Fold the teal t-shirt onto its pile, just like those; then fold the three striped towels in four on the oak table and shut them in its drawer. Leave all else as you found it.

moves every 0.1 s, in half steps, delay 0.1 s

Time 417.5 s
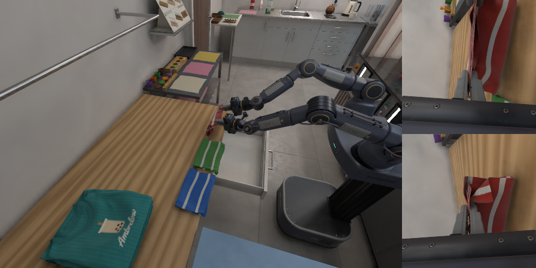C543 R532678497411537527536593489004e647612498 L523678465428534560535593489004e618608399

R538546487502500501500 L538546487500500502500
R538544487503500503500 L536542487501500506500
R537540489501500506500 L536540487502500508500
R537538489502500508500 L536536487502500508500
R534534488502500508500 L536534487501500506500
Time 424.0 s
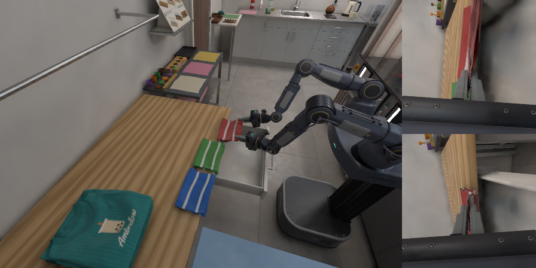C543 R566699494410534527533594490004e651616510 L556700454426531560532594490004e619608401

R529478483495500489500 L528478481497500488500
R529476485497502488500e511464504 L529476483497500488500
R526478488497502488500e511466502 L525480484495500487500
R521484491497500486500 L518482488495500487500
R504492493495500487500 L504492493495500487500
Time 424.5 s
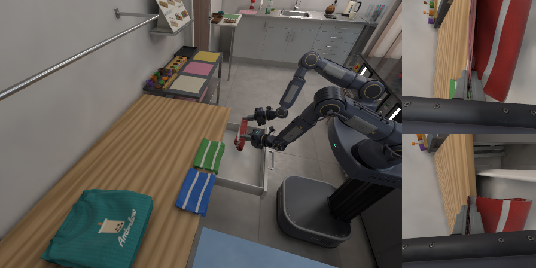C543 R572694491413543527541591488004e654607511 L562695451430540559541590488004e621597398

R487498499495500487500 L489498498495500489500e503490497
R476502504498500490500 L478502501496500491500e500500498
R473502506499500494500 L472502504499500494500e495508497
R473504506 L470504505499500496500
R473506508500500498500 L473506506
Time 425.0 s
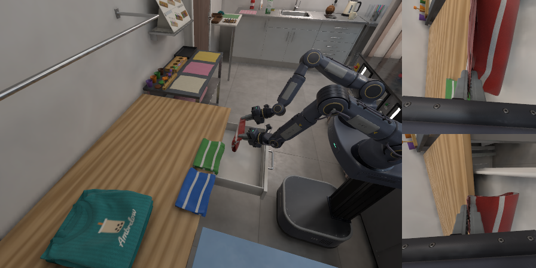C543 R568694491418551525549586485004e654603509 L558695450434548558549586485004e622595396

R477508507 L477508505
R477510507500500498500 L477510505
R479510507 L477510505500498498500
R481512508 L481512506
R483512508 L483510506
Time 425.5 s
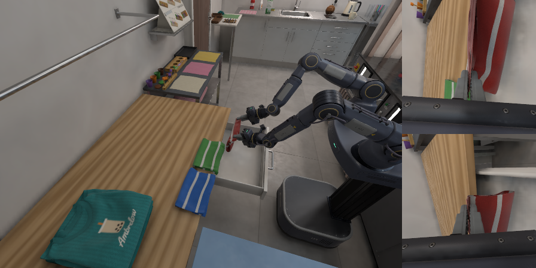C543 R562697493418552525550585485004e652606507 L551698452434549557550585485004e620599395

R485510508 L487510505
R489508507500500498500 L487510505
R493506506e496516501 L491506504
R495504503 L497504503
hold
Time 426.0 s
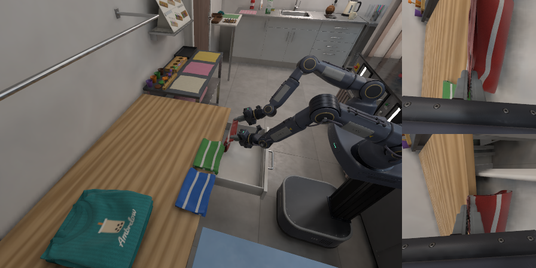C543 R558700494419553524551585485004e651609506 L547700454434549557550585485004e618604396

hold
hold
hold
hold
R504504501500500498500 L504504499500500498500
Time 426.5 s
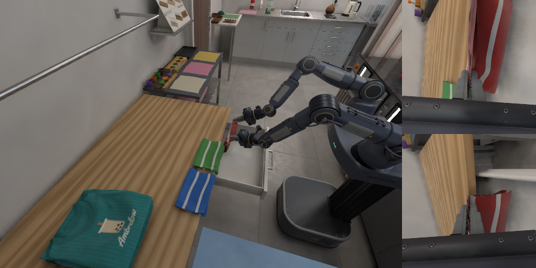C543 R558700494419553524551585485004e651610506 L547700454434549557550585485004e618604396

R506512501499500496500 L506512501499500496500
R509520502499500494500 L508520500497500495500
R511524502499500494500 L508524500496500493500
R515526501498500492500 L512526499496500491500
R516526498498500490500 L514526499498500490500
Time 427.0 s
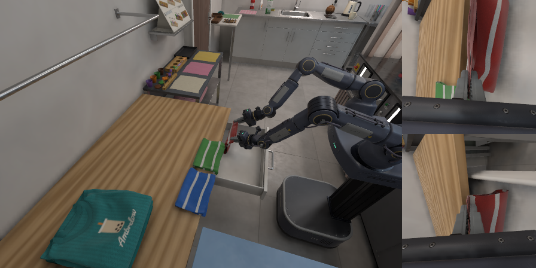C543 R559705495421556524554583484004e650612506 L548705454437553556554582483004e618606396

R518526498496500491500 L518526496498500490500e497514503
R521528495495500489500 L521528493496500491500
R525528494495502489500 L527528492495500489500
R529528491497502486500e497506497 L531528491495500487500
R532528488497500486500e498506499 L532528488495500487500
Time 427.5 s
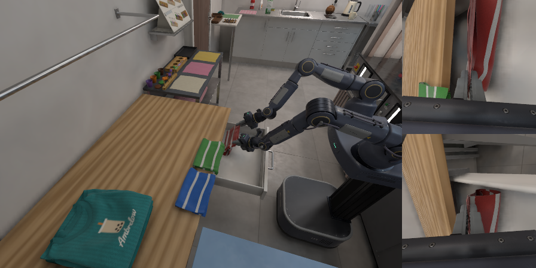C543 R564712494427564522561577481004e650613505 L553713453442560555561577481004e617608396

R533528490497500486500 L530526489495500489500
R531528491495500489500 L530528489497500488500
R529526491495500489500 L529526491497500488500
R527524492497500488500 L527526492495500489500
R525522492498500490500 L525522492496500491500
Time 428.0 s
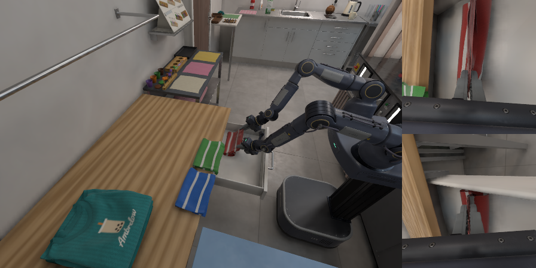C543 R571719492434572520569569479004e649613505 L560720451448567553569570479004e616610395

R525522492498500490500 L522520491496500491500
R521518495496500493500 L521516493498500490500
R517514494497500495500 L517514494498500492500
R516512496499500494500 L515512494499500494500
R510506498
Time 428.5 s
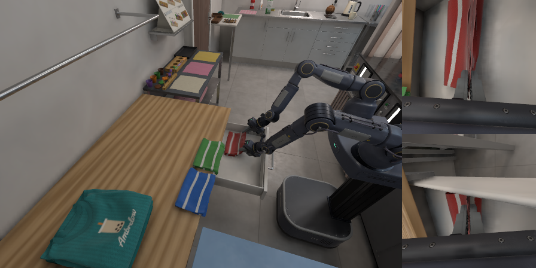C543 R576724490439577518573564477004e649614504 L565725450454572552574564478004e616612393

hold
hold
hold
R506496499499500496500 L504498499498500499500
R508496498497500495500 L508496498497500495500
R512494497496500493500e495480477 L511494495496500493500
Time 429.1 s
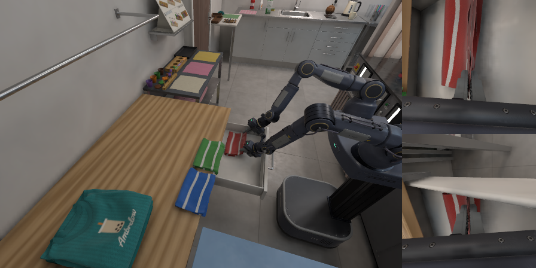C543 R577725490440578518575562478004e649614503 L566725449455573551575563477004e615612393

R513494495498500490500e492474465 L513492495498500490500
R515492494497500488500e490474459 L515492494498500490500
R516494496497500488500e493474461 L515494494496500491500
R514494497498500490500e493478461 L513494495496500491500
R510494498499500494500e494482464 L510494498498500492500
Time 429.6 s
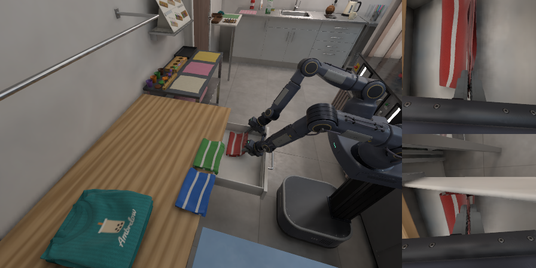C543 R580724489447584516580555476004e648607496 L569724448461578549579556475004e615610390

R508496498e496490476
R506498501500502498500e497498488 L504498499500500498500
Re499502496
hold
hold
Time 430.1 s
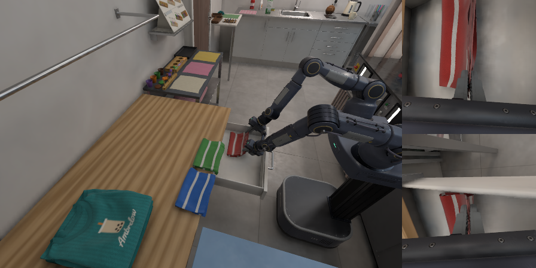C543 R581723489449585516581553475004e647605492 L570724448463579549581553475004e615609387

R502498500500500500513 L502498500500500500513
hold
hold
hold
hold
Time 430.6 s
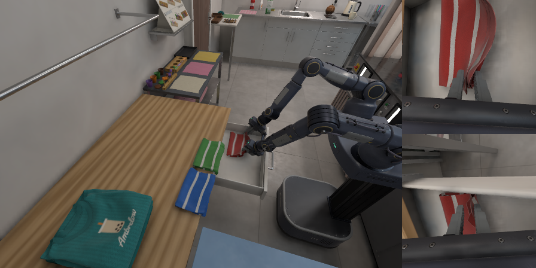C543 R581723489450585516581553475017e647605492 L570724448463579549581553475017e615609387

hold
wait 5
R506496499 L504496499
R510492498500500502500 L508490498500500502500
R514486497501500504500 L512484497501500504500
R516480496501500504500 L516480496501500504500
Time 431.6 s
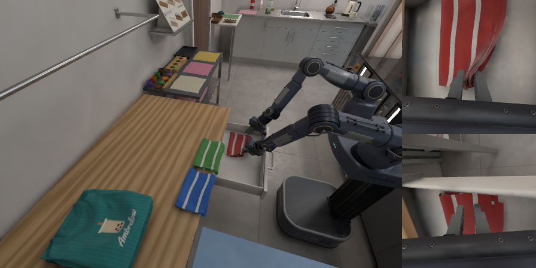C543 R581723488449585516581553475017e647604492 L571723448463579549581553475017e615608387

R517476494501500506500 L519478494501500504500
R519474494501500506500 L521474493501500506500
R521472495502500508500 L521470491502500508500e516466525
R522468491502500510500 L521468493502500510500
R519466494504500509500 L519466495502500510500
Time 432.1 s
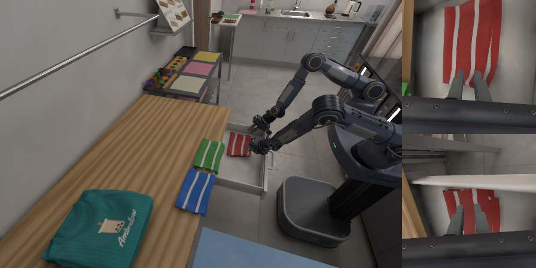C543 R586717487445582517578557476017e650600497 L575717446459577550578557476017e618601392

R514466497504500509500 L516466498505500511500
R508464500505500511500 L508464500505500513500
R507464503505500513500 L507466503505500513500
R505464505505500513500 L505466505503500514500
R505466505503500514500e513492520 L506466507503500512500
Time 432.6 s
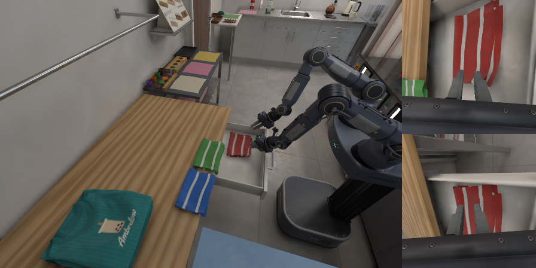C543 R589708487437576519572565478017e654595501 L578709446452570552572566478017e623593397

R505470503503500512500e513494520 L506468507505500511500
R505472503503500512500 L503470505505500511500
R502476501504500509500 L503476503504500509500
R503480503504500507500 L503480503501500506500
R500488502 L502488501501500504500
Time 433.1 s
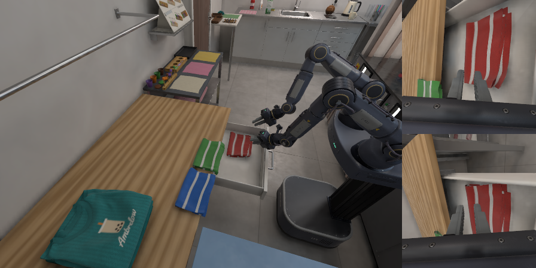C543 R589701488430569521566573480017e656593504 L578702448445564554565573480017e626589399

hold
R502498500
hold
hold
B501504500
B502513500
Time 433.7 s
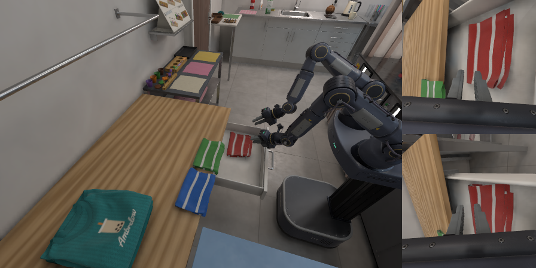C543 R589699488429567522564574480017e657592504 L579700448444562555564574480017e626588400

B504526500
B506539500
B509550500
B510558500
B511564500
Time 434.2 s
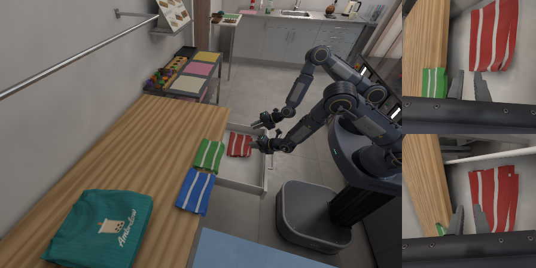C543 R583699475429567522564574480017e650592491 L572700435444562554564574480017e620588387

B511567500
B512569500
B511566501
B510560501
B509554500
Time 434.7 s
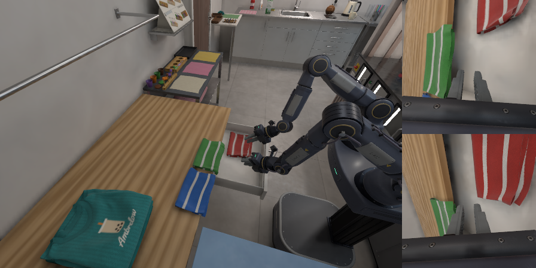C543 R567699444429567522564574481017e635592461 L557700404444562555564574481017e605588356

B508543500
B506533500
B503520500
hold
hold
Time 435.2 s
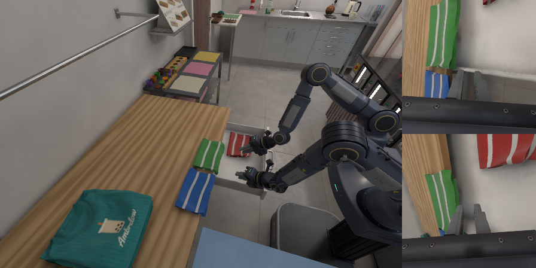C543 R558699425429567522564574481017e626592442 L547700385444562555564574481017e595588338

hold
hold
hold
hold
hold
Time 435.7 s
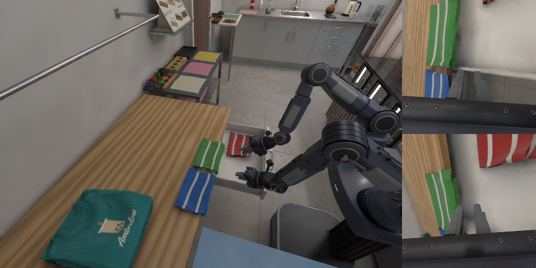C543 R558699425429567522564574480017e626592442 L548700385444562555564574480017e595588337

R500498502499498504540 L501498504499498504540
R501498506499494506540 L502498508497494507540
R502498510498492511540 L503498514498492509540
R500496510497492513540 L502496516496490511540
R498498509497490515540 L498498517495488515540
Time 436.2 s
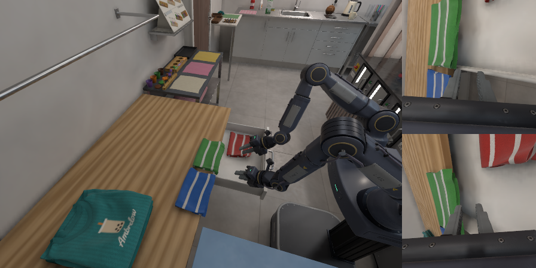C543 R558699427426564519562577482030e627593445 L548700387440561552562576482034e597588342

R496498511497488515540 L498498519495486515539
R497498513498488517529 L496498517496484517500
R495498514496488519500 L494496520496484517500
R493500512496486519500 L492498520494484520500
R489500515496486519500 L490498519494482520500
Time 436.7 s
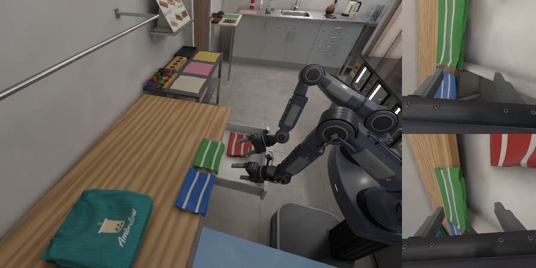C543 R557699430416554509552584485088e630600456 L546700392427554541553584485088e604591359

R487500513496484519500 L488498517494482520500
R484500512498484519500 L486498518496482519500
R484502510498484519500 L483500516496482519500e535540551
R481502508501484520500 L480502513498482519500e531546546
R481506508500486518500 L480504513501484520500
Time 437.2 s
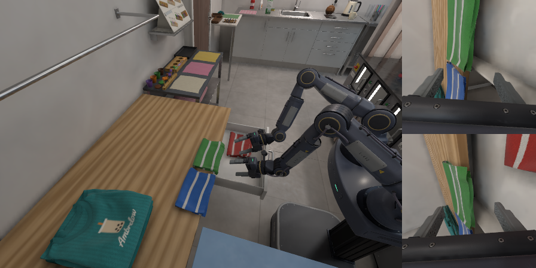C543 R553700433408539496539591488088e634610466 L542700397413542527540591488088e613599373

R479508509500486518500 L478508513501484520500
R480508511500486516500e516552523 L478508513500486518500
R480510511502486516500 L480508513502486516500
R480508511502488516500 L482510510501488514500
R483508508501488514500 L483510508501488514500
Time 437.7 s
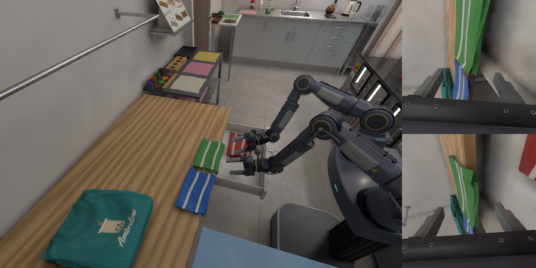C543 R547702436404525484526596492088e638622472 L536702400405527514526596492088e617612381

R485506508500490510500 L485508506501490512500
R489506505502494508500 L489506505500492508500
R494502501501496504500 L493504504
L498500500500498502500
hold
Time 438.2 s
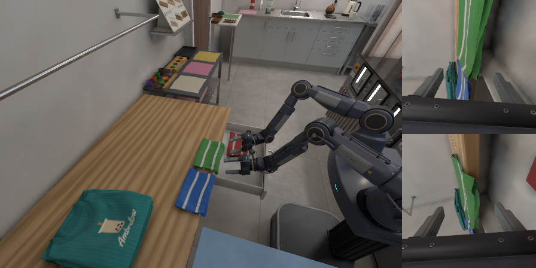C543 R544704438404517478518598494088e638629473 L533704402402519507519598494088e617621383

hold
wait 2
R499498496
L499498496
hold
hold
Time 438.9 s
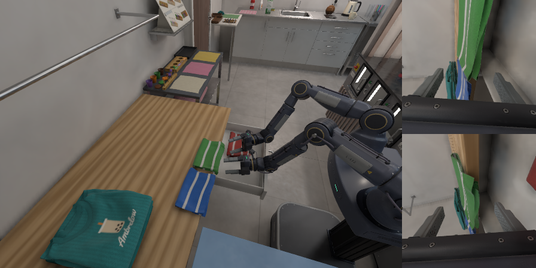C543 R543704438404517477519598494088e638629473 L533704403402519506518598494088e617621383

hold
R496498499500500502500 L496498501
R488498501 L488500503500500502500
R481500505501500504500 L481502505501500504500
R477500507 L475502506
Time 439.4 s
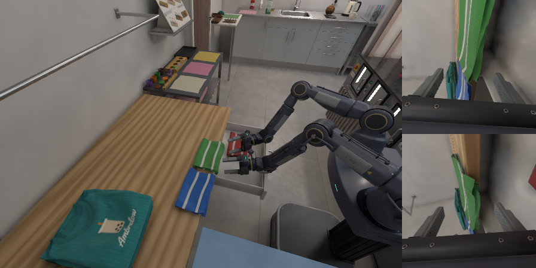C543 R542704438404516477518598494088e637630472 L531704403402518506518598494088e616622382

R473502508501500504500 L473502506503500503500
R473502506503500503500 L471500509503500503500
R473502506503500503500 L473502508501502504500
R475500508 L475500506501502504500
R479502507500500502500 L479502505
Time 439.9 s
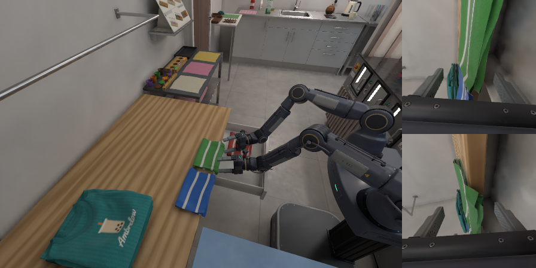C543 R535705440404513477515599496088e635633469 L524705405401515507515599495088e613627380

R484500504 L482500504
R492498500500502502500 L490500502500500502500
R498498499
hold
hold
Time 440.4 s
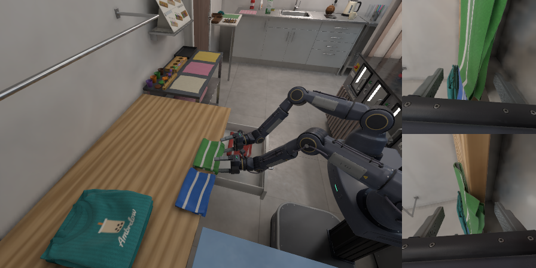C543 R531706441403512478513599495088e633636468 L520706406401513507513599496088e612631379

R501498498500500500460 L501498498500500500460
R501498498500500500460 L501498498500500500460
R501498498500500500460 L501498498500500500460
R501498498500500500460
R501496498500500500460
R501496498502500500460 L501498498502500500460
R501498498502500501460 L501498498502500500460
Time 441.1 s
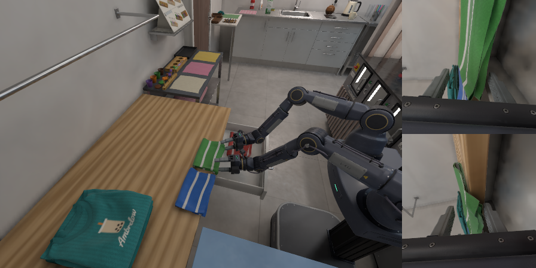C543 R531706441403512478513599495050e633636468 L520706406401513507513599495068e612631379

R501498498500498502460 L501498498500500500460
R502498500500500500467 L501498498500500500460
L501498498500500500472
R501498498500500500500
hold
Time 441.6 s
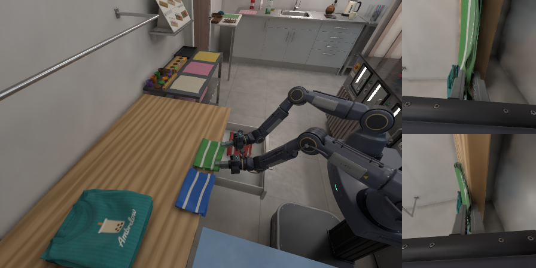C543 R531706441403512478513599496006e633635468 L520706406401514507513599496013e612630379

hold
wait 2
R503498497
R505498497 L503498497
R507496496 L505496497
R507496496 L505496497
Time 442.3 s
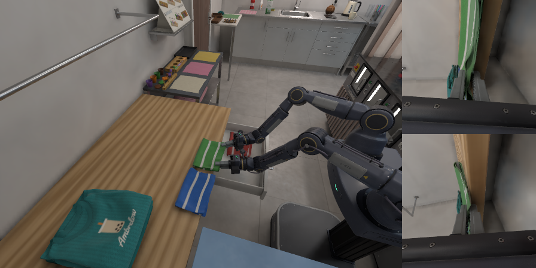C543 R532706441403512477513599496004e633636468 L520706406401514507513599496013e612630379

R505498497 L505498497
R505498497 L505498497
R507498496 L505498497
R507496496 L505496495
hold
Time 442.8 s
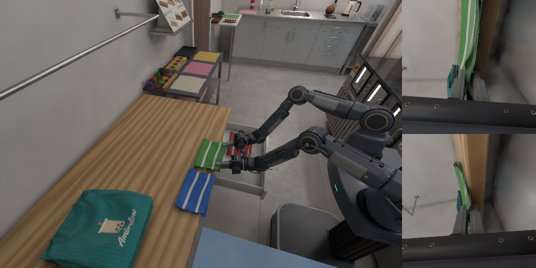C543 R533705441403512477513599496004e634635468 L521705406401514507513599496013e612630380

hold
R501498498
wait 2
R503496497500500498500 L503498497
R505496497 L507496496500500498500e505496505
R507494496500500498500 L509494496499500496500e508492508
